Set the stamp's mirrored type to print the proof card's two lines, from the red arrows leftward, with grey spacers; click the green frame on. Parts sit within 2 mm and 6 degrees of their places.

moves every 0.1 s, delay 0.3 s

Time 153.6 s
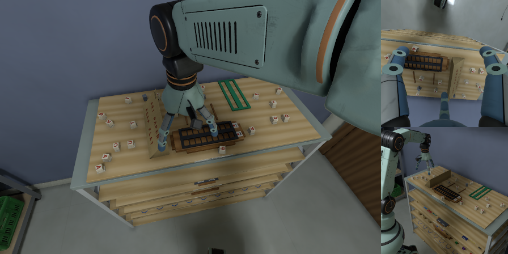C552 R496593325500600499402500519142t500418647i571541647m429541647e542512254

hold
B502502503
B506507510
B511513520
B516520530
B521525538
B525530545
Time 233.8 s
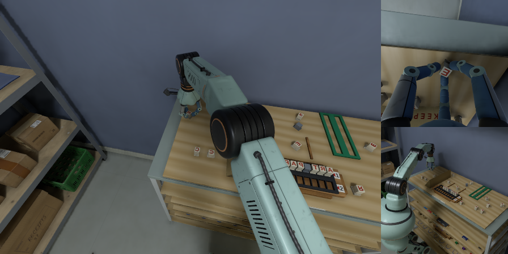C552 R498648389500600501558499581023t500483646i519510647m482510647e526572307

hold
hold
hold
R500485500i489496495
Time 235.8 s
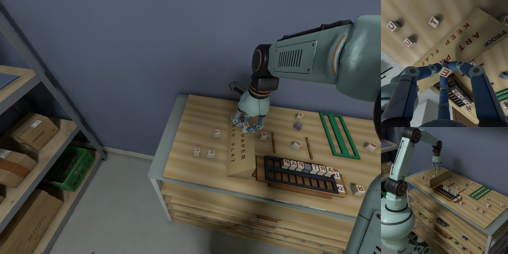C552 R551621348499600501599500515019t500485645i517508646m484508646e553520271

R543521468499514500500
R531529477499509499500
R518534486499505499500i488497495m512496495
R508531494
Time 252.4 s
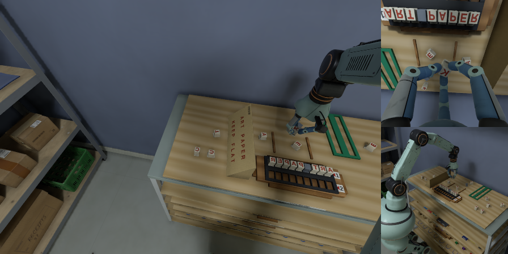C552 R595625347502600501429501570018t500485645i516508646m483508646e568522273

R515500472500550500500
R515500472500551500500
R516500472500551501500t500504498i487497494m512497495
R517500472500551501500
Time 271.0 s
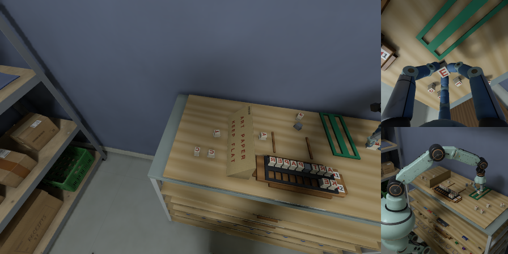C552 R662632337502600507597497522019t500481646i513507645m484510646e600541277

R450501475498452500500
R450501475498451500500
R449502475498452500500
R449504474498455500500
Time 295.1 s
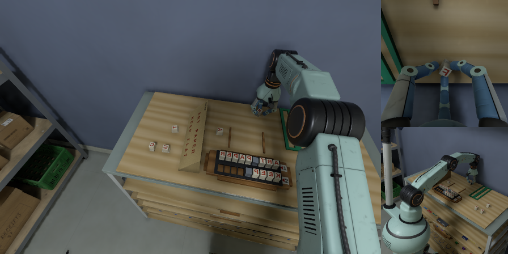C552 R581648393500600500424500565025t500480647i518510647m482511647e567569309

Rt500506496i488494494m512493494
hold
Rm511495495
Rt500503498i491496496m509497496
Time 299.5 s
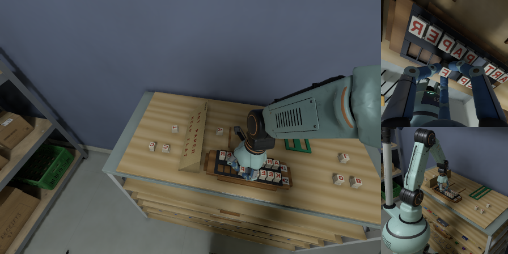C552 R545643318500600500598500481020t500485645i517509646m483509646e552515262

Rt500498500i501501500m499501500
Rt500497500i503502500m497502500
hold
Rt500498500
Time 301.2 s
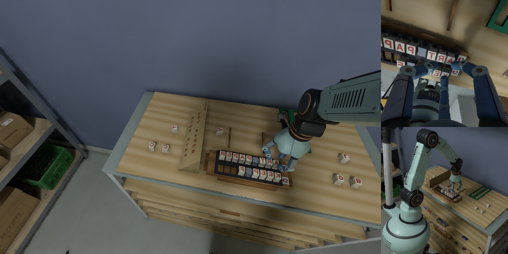C552 R577634323498600500589501455031t500477646i521512646m480511646e560514259

R567501510500524499500
R568501510500524499500
R568501510500523499500
R564502510500521499500
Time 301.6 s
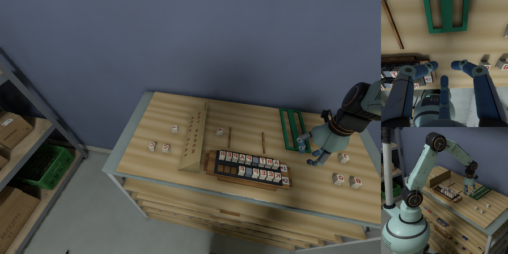C552 R606634328498600500568501427031t500477646i521512646m480511646e570519266

R557503509500516499500
R546503507500509498500
R534505505500505499500
R522505503500502499500
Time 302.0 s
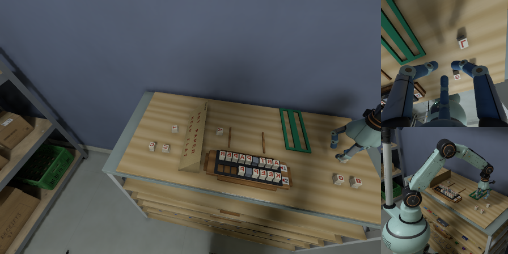C552 R634634332498600500541501409031t500477646i521512646m480511646e584528273

R510503502
R503501501
hold
hold
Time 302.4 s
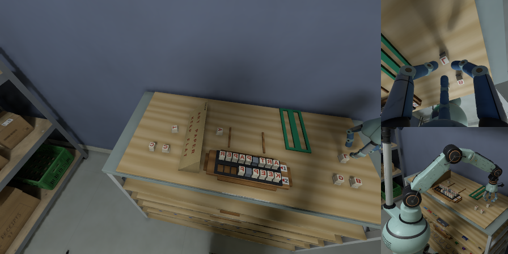C552 R647636334499600500535500406031t500477646i521512646m480511646e593536276

R499514499500501500500
R499528499500502500500
R500530499
R500524500t500504500i496498500m504498500
R499513500i492495500
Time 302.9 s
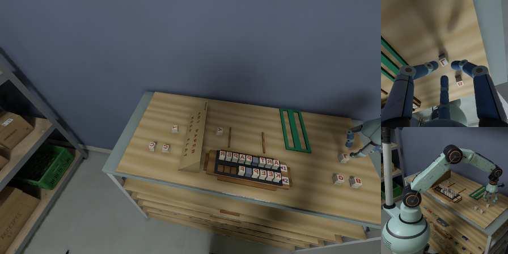C552 R648638334500600500535500406031t500477646i521512646m480511646e594537277

Rt500504500i496498500
Rt500499500i496498500m499500500
Rt500501499i499499499m502498499
Rt500505498i495497497m506496497
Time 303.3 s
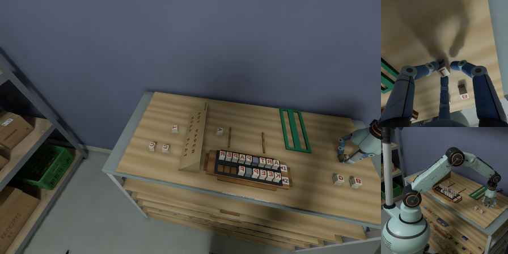C552 R647648334500600500533500406028t500479646i519511646m481511646e596540279

Rt500509497i491495495m510494495
Rt500509497i491495496m510493495
hold
Rt500505498i497498498m506495497
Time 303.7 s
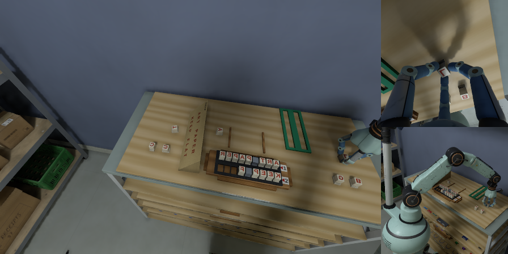C552 R647648334500600500533500406023t500479646i515508646m482511646e596540279

Ri497498498
hold
hold
R498484499500499500500
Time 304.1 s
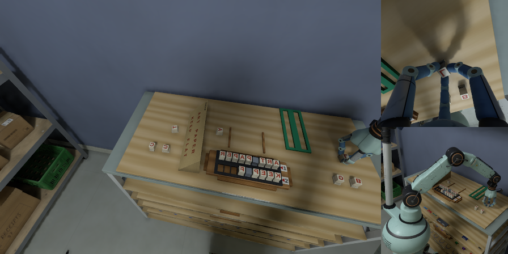C552 R647648334500600500533500406019t500481646i512507645m484510646e596540279

R492469499500496500500
R473464497500484500500
R454467495499471500500
R445477494499459500500
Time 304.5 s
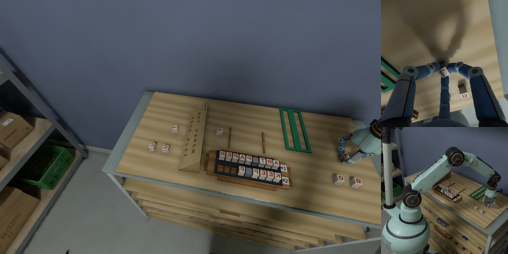C552 R647648334500600500534500406020t500481646i513507645m484511646e595539279

R444489493500451500500t500506497i494497497m507493496
R444496493500448501500t500507497i493496497m508492496
R444499493499447501500t500508497m509492496
R444500493499447500500
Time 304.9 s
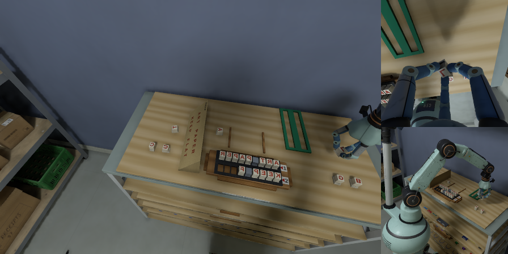C552 R630632332501600500568500426020t500481646i513507645m484511646e583527272

R444500493499447501500
R445500493499447501500
R445501493500447501500
R444500493500447501500
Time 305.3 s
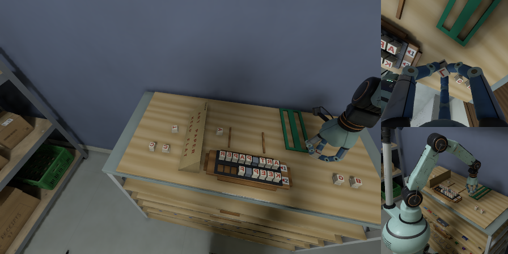C552 R606631329501600500600499496019t500481646i512507645m484510646e571519266

R444500493499447500500
R445500493500448500500
R445501493500448501500
R443502493499450501500
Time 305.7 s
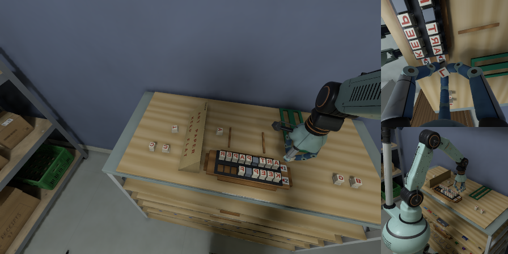C552 R582631325500600500572500569019t500481646i512507645m484510646e562514260

R441503493499455501500
R446508493500468501500
R456513494500482501500
R475518497500492501500
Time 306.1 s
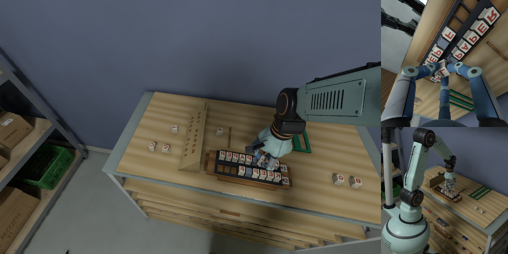C552 R561631322501600500512500599019t500481646i512507645m484510646e555512256

R491520499
R499514500t500507497i496497498m507493496
Rt500505498i498498499m505494497
hold
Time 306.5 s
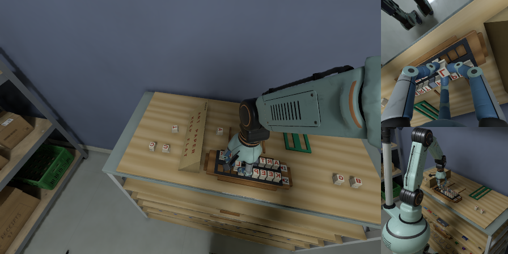C552 R539637319501600500469500595019t500481646i512507645m484510646e551513258

hold
R500501501
R501502501
R501503501500499500500
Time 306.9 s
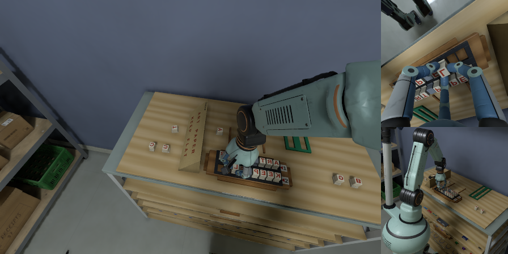C552 R539640319500600500469500595019t500481646i513507645m483510646e551514261

R500504500
R500505500
R500506500
R500506500
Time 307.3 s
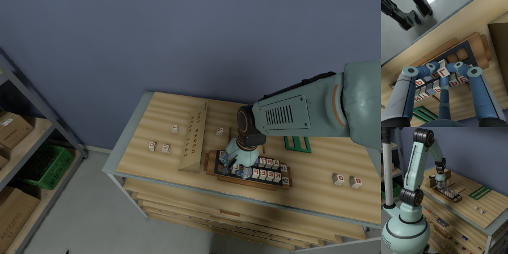C552 R539641320500600500469500595020t500481646i513507645m483510646e551514261

R500504500
hold
Rt500507497i496497498m507493496
Ri495496497m508492495
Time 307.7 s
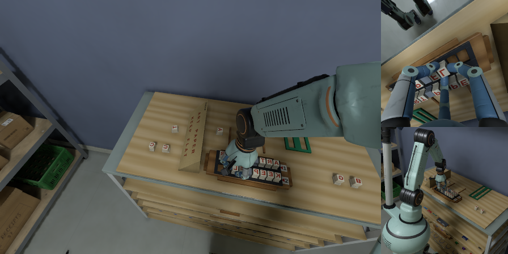C552 R539643320500600500469500595020t500481646i513507645m483510646e550515263

Ri495497498m507493496
Rt500503499i498499499m503497499
Rt500499500i501500500m499500500
Rt500497500i503501500m497501500
Rt500496500i503502500m497501500
Rm498501500
R500499500t500499500
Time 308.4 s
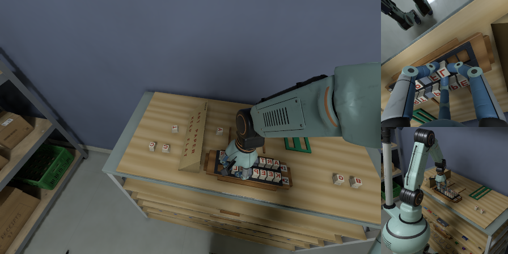C552 R539644320500600500469500595020t500480646i513507645m483510646e550515263

R500489501500501500500
R500476504500502500500i503501501
R497474519500514500500i504502501
R494482538500530500500
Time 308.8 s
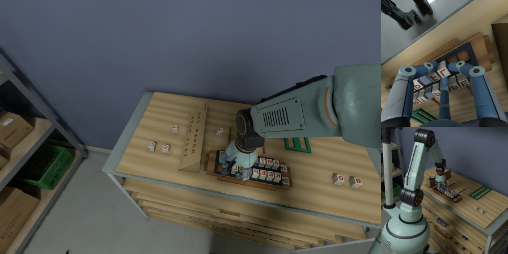C552 R539644320500600500469500595027t500477646i516509645m480511646e550515263

R492492548499542500500
R491497550500549501500
R492500548501551500500
R493500548501552500500i501501500
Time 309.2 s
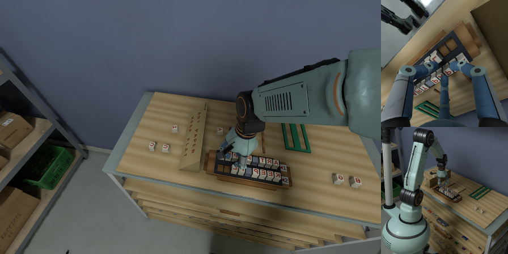C552 R538634328500600500491500600029t500477646i519511646m480512646e550515263

R492500547501548500500
R493501545501543500500
R494504536501529501500
R496506526501515501500
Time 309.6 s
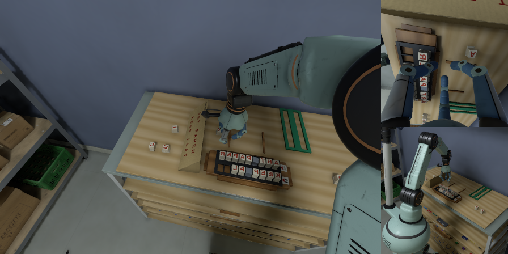C552 R534634349500600499561501579030t500477646i520511646m480512646e547524277

R498504514501506500500
hold
hold
R500500500
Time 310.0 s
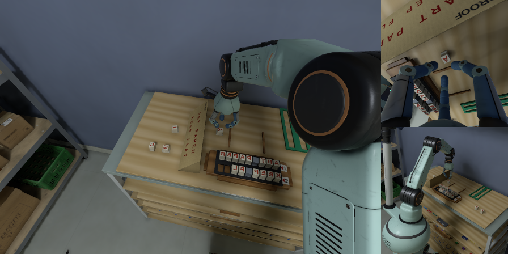C552 R531635365500600499590501544030t500477646i520512646m480512646e545534288

R500501500
R500512499500501500500
R501526498
R501530499500501500500
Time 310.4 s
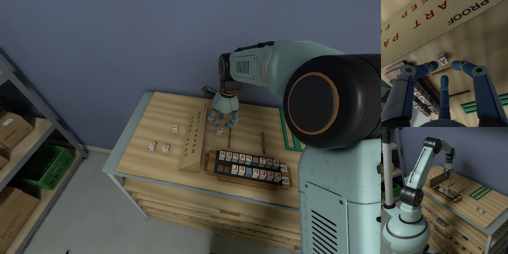C552 R531636367500600500590500543030t500477646i520512646m480512646e545535289

R500525500t500503500i498499500m503498500
R500515499t500504500i492495500m504498500
Rt500504500i497498500m504498500
Rt500499500i496498500m500499500
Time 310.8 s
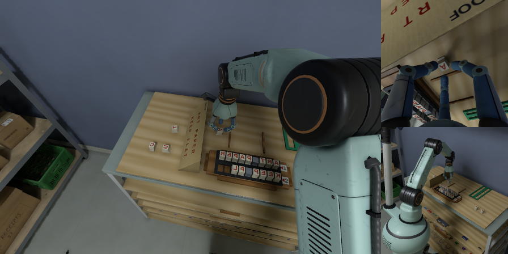C552 R532644366500600500591500541030t500477646i520512646m480512646e545538292

Rt500501500i499500500m501499500
Rt500504498i495497498m506496497
Rt500508497i492495496m510494495
Rt500508497i492495496
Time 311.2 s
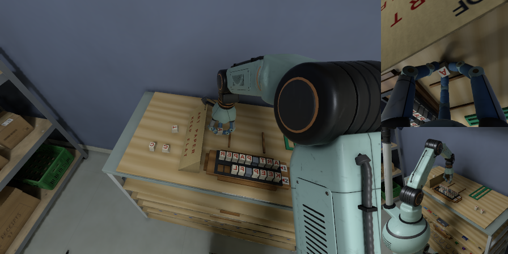C552 R532648366500600500591500541023t500480647i516509646m483511647e545539293

hold
Rt500506498i496498498m506494497
hold
hold
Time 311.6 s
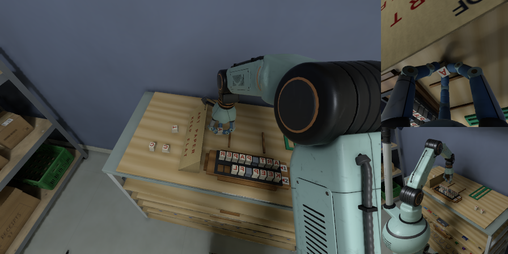C552 R532648366500600500591500541019t500480646i513507645m485510646e545539293

R500484498500498500500
R500468493500492500500
R500463478500476500500
R501467462500460499500
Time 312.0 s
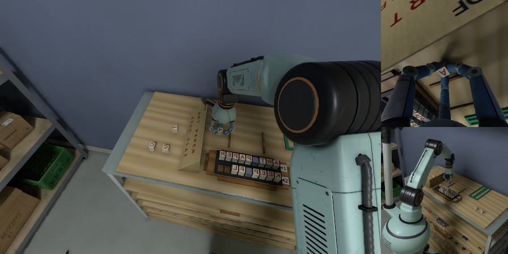C552 R532648366500600500591500541019t500480646i512507645m484510646e545539293

R501477451500450499500
R502489445499447500500t500507497i495497498m507492496
R502498443499446500500t500508496i494496497m508492495
R502502443499448499500t500509496m509491495
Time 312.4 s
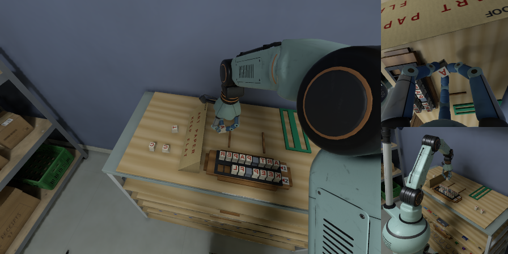C552 R532634357500600501572499569019t500480646i512507645m484510646e546528282

R502508448499457499500
R501514457499469500500
R501520474499483500500
R500521491
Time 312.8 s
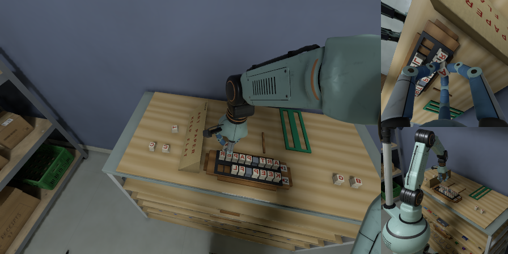C552 R532631333500600501501499600019t500481646i512507645m484510646e549516264

R500514499
hold
hold
hold
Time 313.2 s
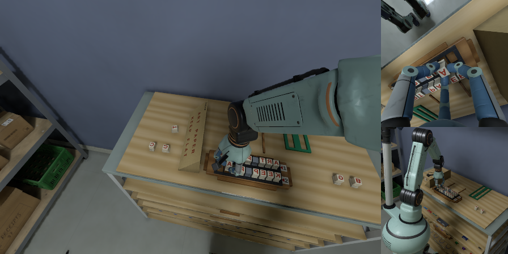C552 R533639321500600500472500596019t500481646i512507645m484510646e549514261

hold
R500501501500499500500
R500503500500497500500
R500504500
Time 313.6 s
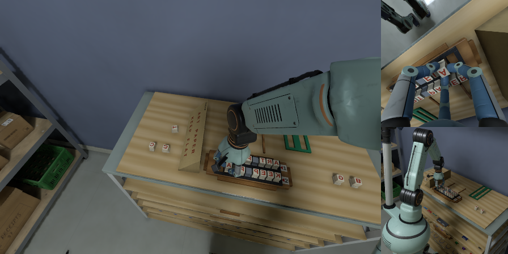C552 R533640321500600500472500596019t500481646i512507645m484510646e549515262

R500505500
R500506500
R500506500
R500504500
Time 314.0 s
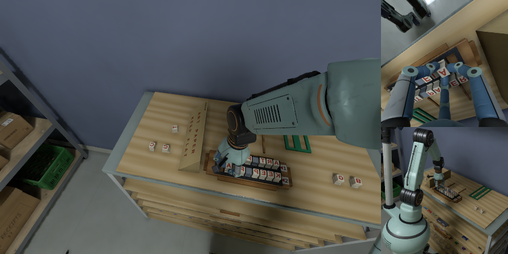C552 R533641321500600500470500595019t500481646i512507645m484510646e549515263

Rm508490495
hold
hold
Rt500505499i497498499m504495498
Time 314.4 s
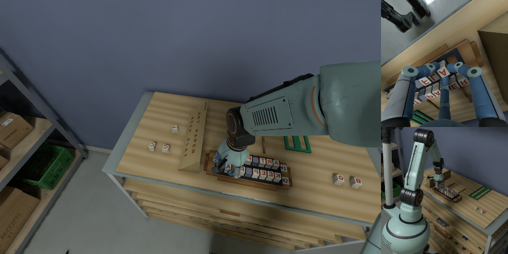C552 R533643321500600500470500595019t500481646i512507645m484510646e548516264

Rt500501500i501500500m501500500
Rt500498500i502501500m498501500
Rt500497500i503502500m497502500
R500501500
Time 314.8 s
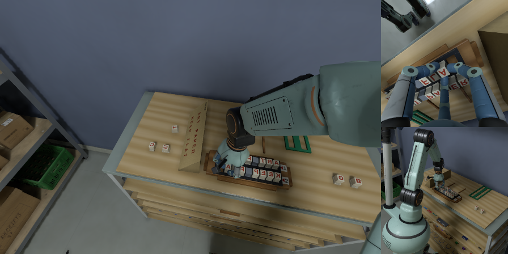C552 R533643321500600500470500595019t500480646i512507645m484509646e548516264

Rt500498500
Rt500500499i503502500
Ri504502501
R500492500t500499500i504502501
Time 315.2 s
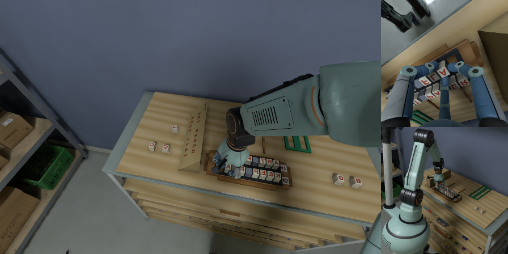C552 R533643321500600500470500595025t500478647i514509645m481512646e548516264

R500479500t500499501i503501501m499500500
R494467506500501500500i502501501
R483461516500502500500
R471465527500503500500
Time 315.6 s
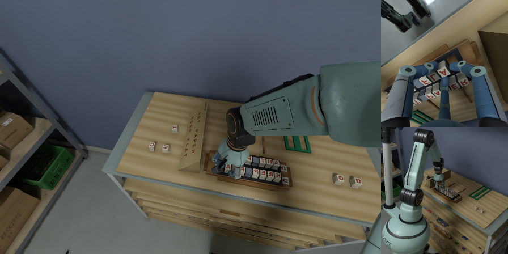C552 R533642321500600500470500595028t500477646i518511646m481512647e549515263

R462476536499505500500
R456487541499506500500i501500500
R455495543500506500500
R455499543501505501500
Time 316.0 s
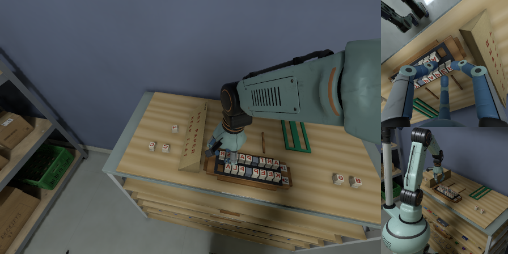C552 R526627327500600500473500596031t500476647i520511647m480512647e548514260

R455501543501505501500
R456504542501506500500
R457508540501506500500
R462514536500505501500
